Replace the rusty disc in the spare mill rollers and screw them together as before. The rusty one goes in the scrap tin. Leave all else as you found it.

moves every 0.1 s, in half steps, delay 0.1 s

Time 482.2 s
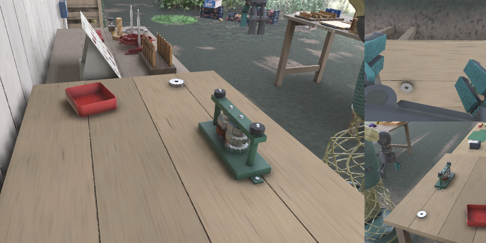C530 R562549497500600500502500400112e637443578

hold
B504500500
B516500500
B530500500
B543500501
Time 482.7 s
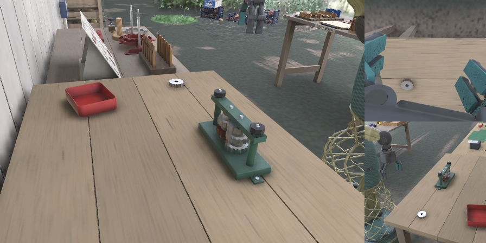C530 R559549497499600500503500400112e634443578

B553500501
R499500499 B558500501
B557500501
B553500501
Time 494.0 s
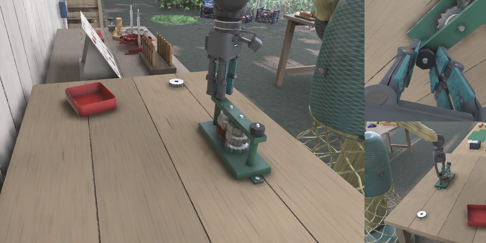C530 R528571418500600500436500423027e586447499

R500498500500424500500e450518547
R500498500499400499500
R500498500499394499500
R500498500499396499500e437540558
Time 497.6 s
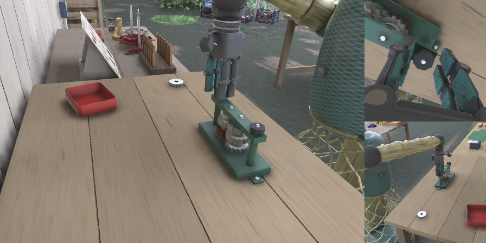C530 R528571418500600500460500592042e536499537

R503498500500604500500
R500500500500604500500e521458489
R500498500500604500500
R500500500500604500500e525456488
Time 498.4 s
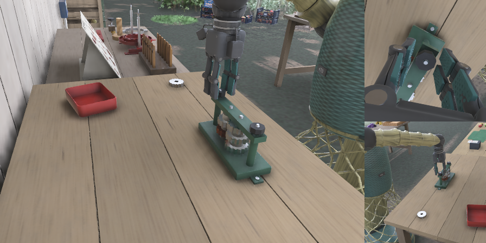C530 R528571418500600500592500539042e547480532

R501498501500604500500e537452475
R501498499500604500500
R501498499500604500500e542450468
R500500500500604500500
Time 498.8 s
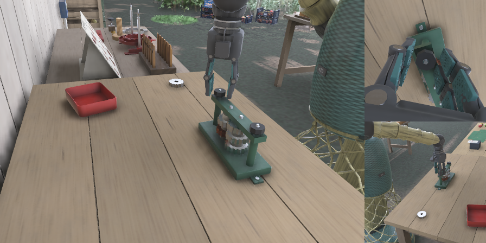C530 R528571418500600500593500463042e555469527

R500500500500604500500e548454460
R500498500503604500500
R501500499501604499500e554458455
R501500499500604500500e554460455
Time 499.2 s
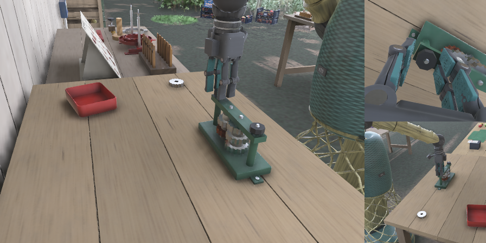C530 R528571418500600501539500408042e566458518

R501500501501604501500
R501498501501604501500e561464447
R501498499500604500500
R500500500500602500500
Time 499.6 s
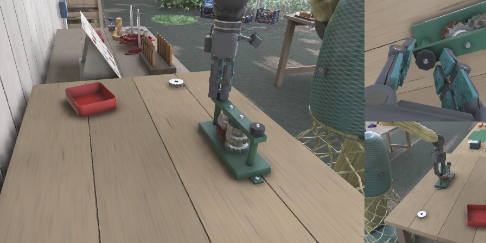C530 R528571418500600500463500407042e578450507

R500500500500596500500e541484459
R501498499501592501500e514496485
R499500501500590500500e501500499
R499500501500590500500e501500499
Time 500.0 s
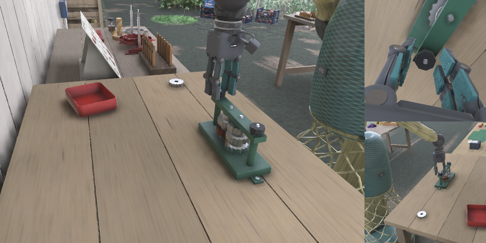C530 R528571418500600500411500455042e587446499

R501500499500564500500e500500500
R501500499500526500500
hold
R499498501500500500500
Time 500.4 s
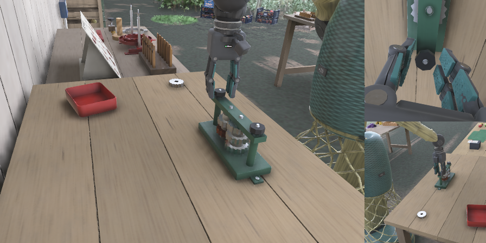C530 R528571418500600500400500491042e587446499

R500498500500500500460
R500500500500500500460
R500500500500500500460
hold
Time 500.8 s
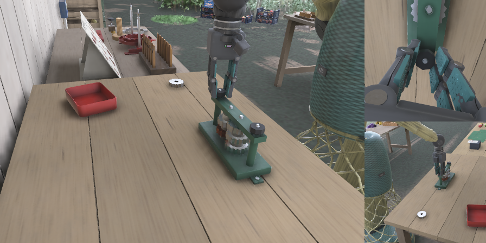C530 R528571418500600500400500491027e587446499

R500500500500498500500
R500500500500468500500
R500500500500426500500e455516542
R500500500500402500500
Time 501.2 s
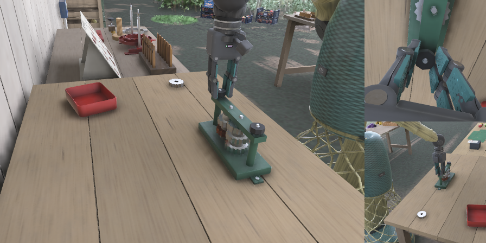C530 R528571418500600500403500474027e586447500

R500500500499396499500e434532561
R500500500499396499500
R500500500499396499500e437542558
R500500500499396499500
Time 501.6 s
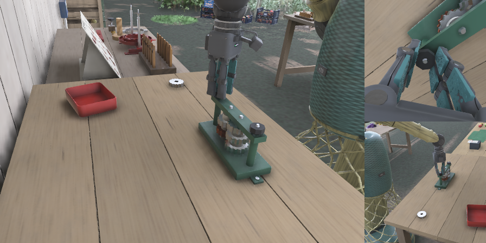C530 R528571418500600501449501414026e573453511

R499500501499396499500e439550553
R499500501499396499500
R499500501499394499500e445554544
R499500501499394499500
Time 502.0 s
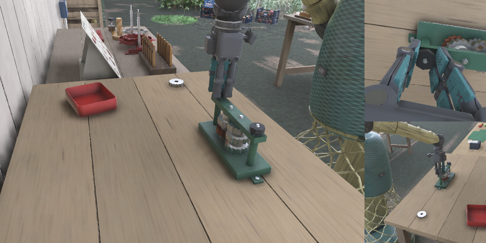C530 R528571418499600501525501403026e561462522

R499500501499396499500e452554537
R499500501499396499500
R499500501499396499500e458556530
R499500501500396500500
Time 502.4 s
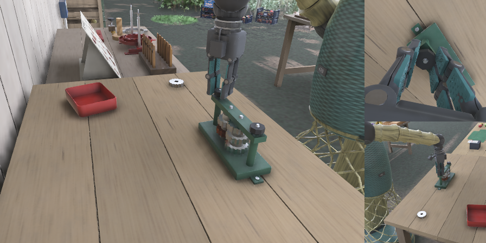C530 R528571418500600500581500441026e551473529

R499500501500396500500e464554521
R497500503501396499500
R497500503501396499500e471552516
R497500503500396500500
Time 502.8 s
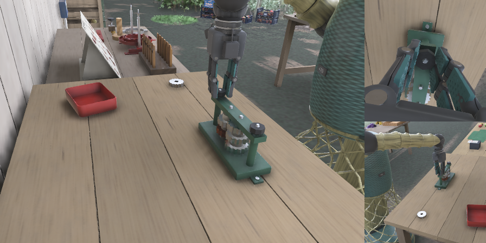C530 R528571418500600500597500525026e544484534

R497500503500396500500e475548512
R496500502500396500500
R496500502500396500500e479544508
R496500502500394500500e480546506
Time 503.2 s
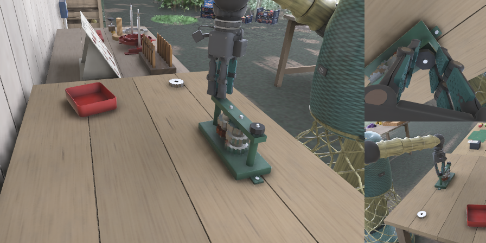C530 R528571418500600500559500581026e539494537

R496500502500394500500e483542506
R496500502500396500500e485540505
R496500502500396500500
R496500502500396500500e489534503
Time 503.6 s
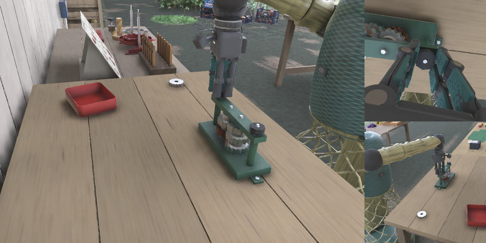C530 R528571418501600500475500597026e535504538

R496500502499398501500e487538505
R496500502499426501500
R496500502500468500500
hold
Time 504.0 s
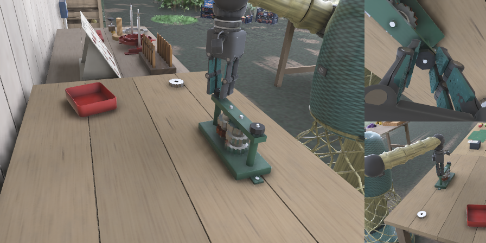C530 R528571418501600500423500564026e533510538

hold
R496500502501502501515
hold
hold
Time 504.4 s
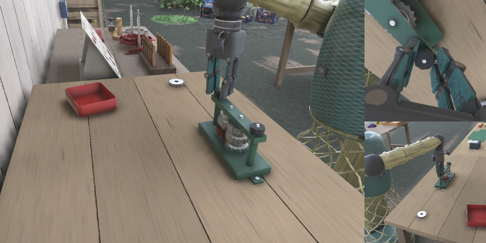C530 R528571418500600500423500563030e533510538

hold
R503500500500512500500
R503500500500552500500e504488501
R501500499500588500500
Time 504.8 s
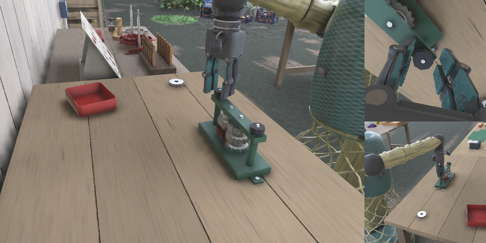C530 R528571418500600501429500570042e533510538

R501500499500602500500e511468500
R500498500500604500500
R500500500500604500500e513464498
R500498500500606500500e514464497
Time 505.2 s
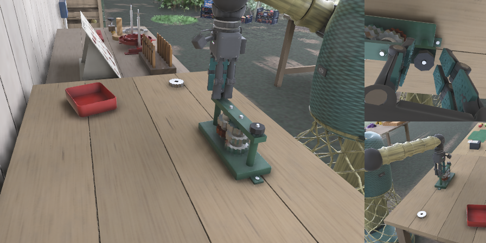C530 R528571418500600501496499600042e535503538

R501500499500606500500
R501498499500604500500e520458494
R503498500500604500500e518462492
R500500500500604500500
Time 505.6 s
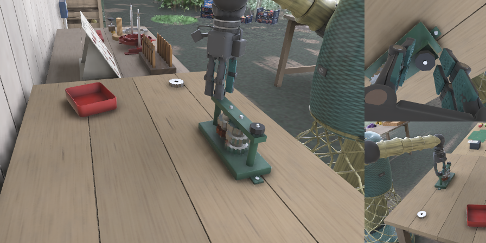C530 R528571418500600500568500573042e539494536

R500500500500604500500e522456488
R501498499500604500500
R500500500500604500500e526454484
R500498500500604500500e529454484
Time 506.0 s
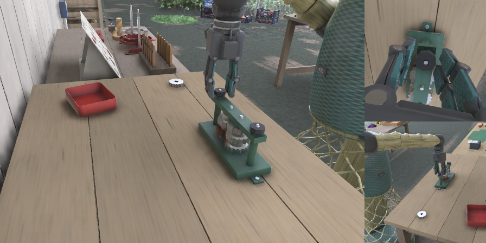C530 R528571418500600500599500513042e544485534

R503500500500604500500e532454481
R503498500500604500500
R500498500500604500500e536450473
R500498500501604499500
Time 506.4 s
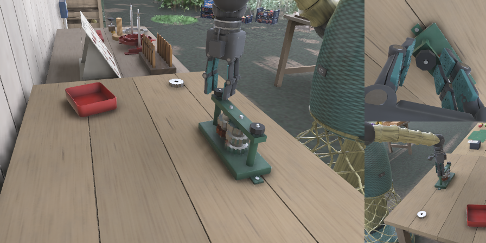C530 R528571418500600500573500432042e551474530

R500502500501604499500e542452468
R500500500501606501500e546452466
R501498499501604501500
R501498499500604500500e553454459
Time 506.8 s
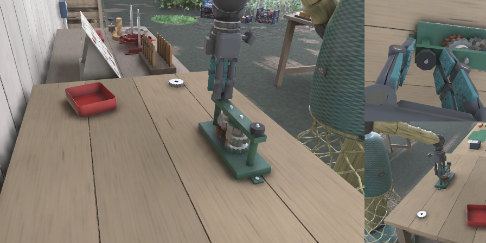C530 R528571418500600500503500400042e560463523

R501500499500604500500
R500500500500604500500e555458453
R500498500500604500500
R501498501500604500500e559466449
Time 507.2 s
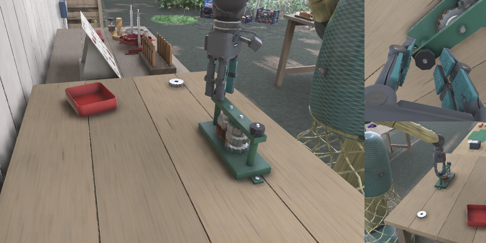C530 R528571418500600500432500427042e572454513

R503500500501604501500
R500500500501592501500e554478449
R500498500500552500500
R499500501
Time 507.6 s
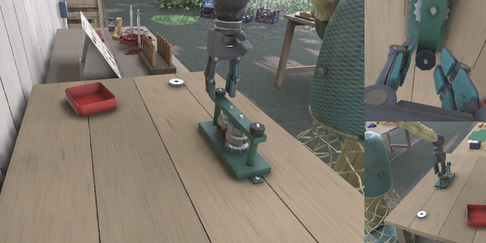C530 R528571418500600500401500489042e585447501

hold
R501500499
hold
R500500500500500500460
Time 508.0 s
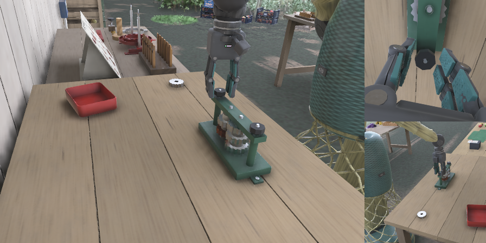C530 R528571418500600500400500490042e585447501

R500500500500500500460
R500500500500500500460
R500500500500500500490
R500500500500498500490
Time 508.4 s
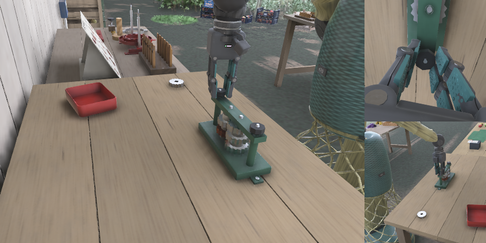C530 R528571418500600500400500491027e585447501

R500500500500468500490
R500500500500428500500
R500500500500402500500e441526554
R500500500500396500500
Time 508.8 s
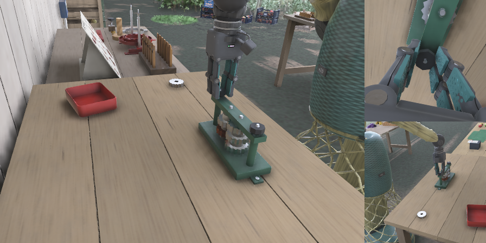C530 R528571418500600501410500457027e581448504

R500500500499396499500e435540560
R500500500499396499500
R500500500499396499500e439546553
R500500500499396499500
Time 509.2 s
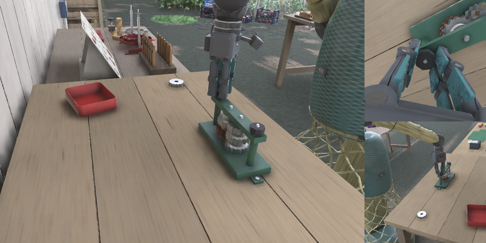C530 R528571418499600501467501406027e569456515

R500500500499394499500e443552546
R500500500499394499500
R499500501499396499500e450556538
R499500501499396499500
